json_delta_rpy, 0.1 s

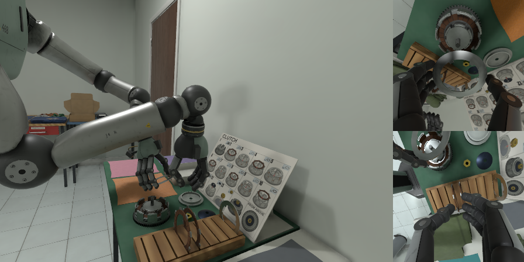R 533 -182 205, 3 14 -99, 99 -17 1, 13, tips 0 -16 145, 23 14 146, 0 14 147, -23 15 147. L 501 -21 148, 27 -32 -91, 76 65 0, 103, tips 0 63 145, 23 -53 147, 0 -57 146, -23 -53 147. Base. Camera 296 -658 458, 46 86 -19, 89 -46 7

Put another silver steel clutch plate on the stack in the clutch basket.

{"right": {"position": {"x": -2.3, "y": -3.4, "z": -3.7}, "rotation": {"roll": -1.2, "pitch": 0.2, "yaw": 1.6}}, "left": {"position": {"x": -3.5, "y": 1.7, "z": -2.8}, "rotation": {"roll": 2.8, "pitch": 2.4, "yaw": -0.1}, "grip": 0.70}}
